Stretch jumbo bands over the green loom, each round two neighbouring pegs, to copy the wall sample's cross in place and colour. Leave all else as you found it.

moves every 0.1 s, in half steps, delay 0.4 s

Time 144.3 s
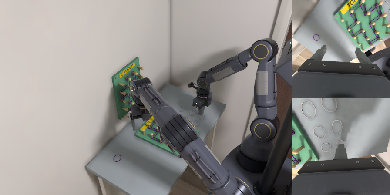C540 R561763519500600500569500572000e615652497 L484726463501600500598499522104e517659392

L483490490499480502500
hold
L501498498
hold
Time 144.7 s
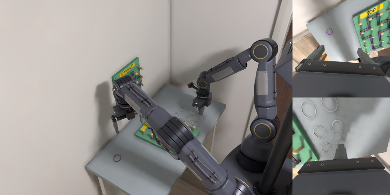C540 R561762519500600500569500572000e615652497 L468718457501600500589499546110e514662393

R501500498
R505510496
R506522495
R505524496
R502518497
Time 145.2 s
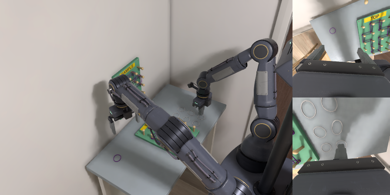C540 R561762519500600500569500572000e615652497 L466717455500600500584500554110e513662393

R501512498
R501506498500500500532
hold
hold
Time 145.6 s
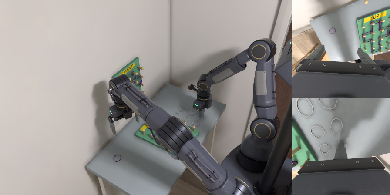C540 R562766518500600500569500572000e614652498 L466717456500600500584500554110e513662393

hold
hold
hold
hold
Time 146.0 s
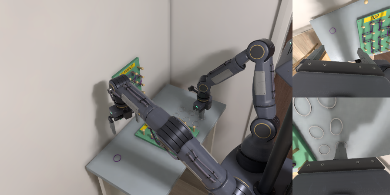C540 R562768518500600500569500572000e613653498 L466717455500600500584500554110e513662393

hold
R501498498
R501484498500496500500
R500462497500494500500
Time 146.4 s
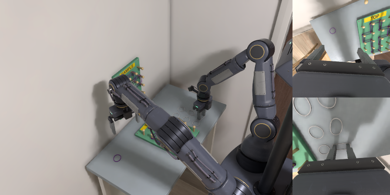C540 R562768518500600500569500572031e613653498 L466717456500600500584500554110e513662393

R491434489500494500500
R479418475500494500540
R459432454500494500540
R442454437500494500540
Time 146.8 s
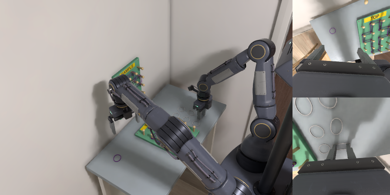C540 R562766518500600500568500573031e613652498 L466717456500600500584500554110e513662393

R431476424500494500540
R429492420500494500532
R426498421500494500500
R428500422500494500500
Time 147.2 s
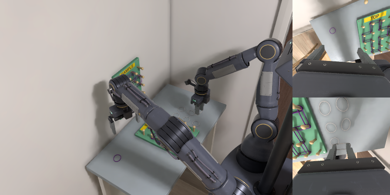C540 R555751511500600500564500576037e619650493 L466717455500600500584500554110e513662393

R431502424499494502500
R435504426499492502500
R451510445499494502500
R469514464500494500500
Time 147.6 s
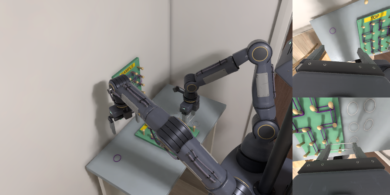C540 R539749495501600500561499579073e608650492 L466717455500600500584500554110e513662393

R488510486
R498504496
R502500501499500502500
hold
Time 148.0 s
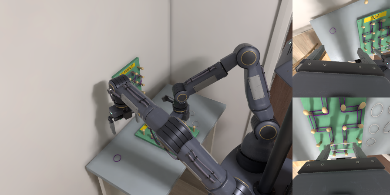C540 R527751481500600500557500582073e595653489 L465717455500600500584500554110e513662393

hold
hold
hold
hold
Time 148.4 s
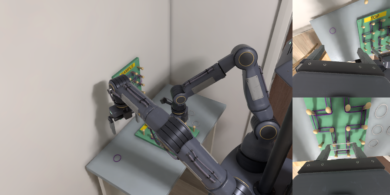C540 R525752480500600500556500583073e592653489 L466717455500600500584500554110e513662393

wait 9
R503510500
R503522500
R503532500
R504532498
R515520489
R526504481
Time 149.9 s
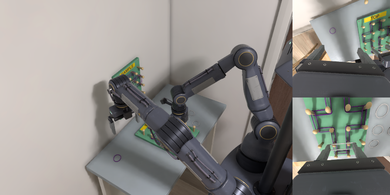C540 R526754480500600500556500583073e591654489 L466717455500600500584500554110e513662393

R524496483
R522498486
R517500490500500497490
R510498493500500497490
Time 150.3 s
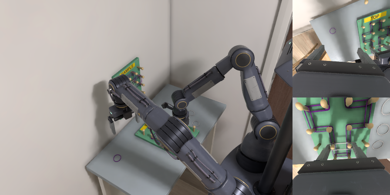C540 R527759479500600500556500583073e590655489 L465717455500600500584500554110e513662393

R509498491498500499490
hold
R507500493498498496490
R506500495498498496490
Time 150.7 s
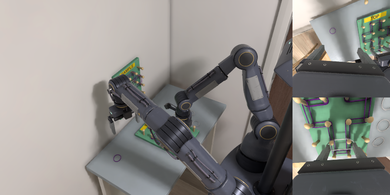C540 R530759478499600501557500582073e592653488 L465717456500600500584500554110e513662393

R506500495498498499490
R508498496498500499490
R508498496500500497490
R508500496500500497490
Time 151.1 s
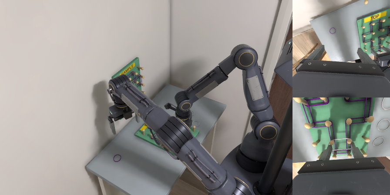C540 R530759477499600501556500583054e593653488 L466717455500600500584500554110e513662393

hold
hold
R505498496498500499490
R505498496498500499490
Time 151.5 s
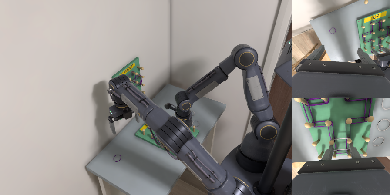C540 R530759477499600501556500583051e593653488 L465717455500600500584500554110e513662393

R505500496500500497490
R505500496500500497490
R505500496498500499490
hold
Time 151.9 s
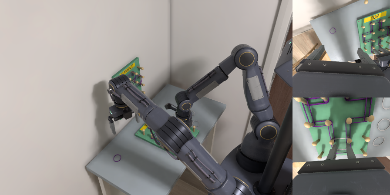C540 R530759477499600501556500583031e593653488 L466717455500600500584500554110e513662393

hold
hold
R504498498
R498496503
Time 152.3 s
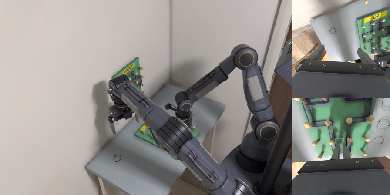C540 R530759477499600500556500583011e593653488 L466717455500600500584500554110e513662393

R490496507
R483494510
R481492513
R478492517
R477492515
R482476512
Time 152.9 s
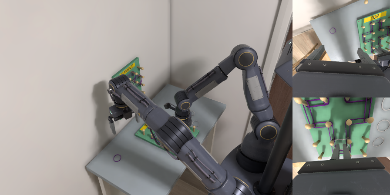C540 R529759478499600500556500583011e592653489 L466717455500600500584500554110e513662393

R491462506
R498470503
hold
hold
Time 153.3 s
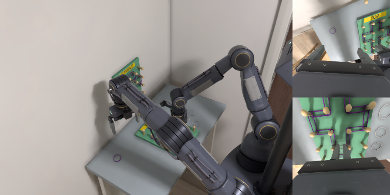C540 R524757481500600500556500583011e589655490 L466717455500600500584500554110e513662393

hold
R509492504500500500489
R521484515
R540486533
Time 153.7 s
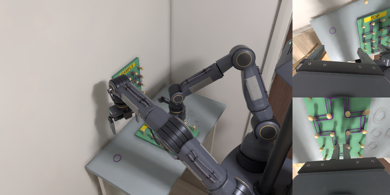C540 R523752482500600500556500583011e591654489 L466717455500600500584500554110e513662393

R558494549
R568498556
R573500559
R573508559
R570518557
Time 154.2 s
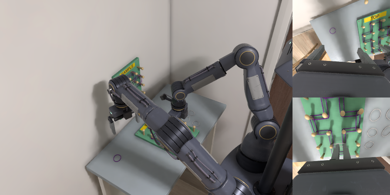C540 R527750486500600500556500583009e596653490 L465717455500600500584500554110e513662393

R558536546
R545550537
R527546521
R511534508
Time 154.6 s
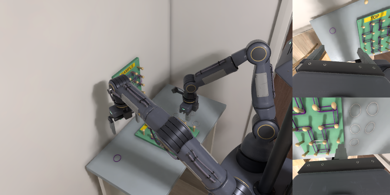C540 R542751498500600500556500583000e609651493 L466717455500600500584500554110e513662393

R503518500
hold
hold
hold
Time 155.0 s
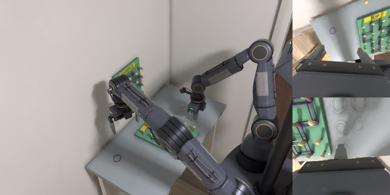C540 R552760507500600500556500583000e611651495 L466717456500600500584500554110e513662393

R504512498
R505522496
R504524498
R503518500
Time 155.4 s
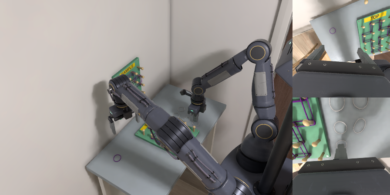C540 R552762507500600500556500583000e610652496 L466717455500600500584500554110e513662393

R501512498
R501506498500500500532
R501502498
hold
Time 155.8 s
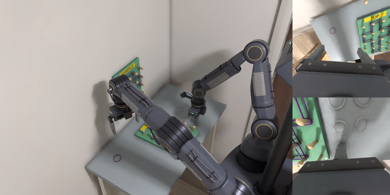C540 R552767507500600500556500583000e608653497 L466717455500600500584500554110e513662393

hold
hold
hold
hold
hold
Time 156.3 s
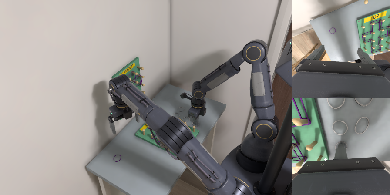C540 R552768507500600500556500583000e607653497 L466717455500600500584500554110e513662393

R503500502
R504484501
R500462500
R487432491
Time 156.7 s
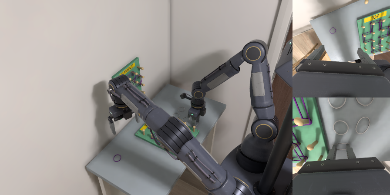C540 R552768506500600500556500583031e606653497 L466717455500600500584500554110e513662393

R470416484500500500540
R445430471500500500540
R420456458500500500540
R407480451500500500535
